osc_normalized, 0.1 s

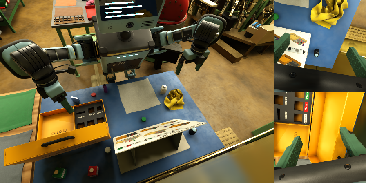R 513 -351 336, 20 14 -97, 90 37 23, 74. L 471 240 339, 0 0 -100, 0 100 0, 110. Base. Camera 864 -199 812, -56 24 -80, 32 95 6

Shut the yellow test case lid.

[0.087, -0.085, -0.017, 0.075, 0.015, -0.061, -0.30, 0.000, 0.000, 0.000, 0.000, 0.000, 0.000, -1.00, 0.000, 0.000, 0.000]
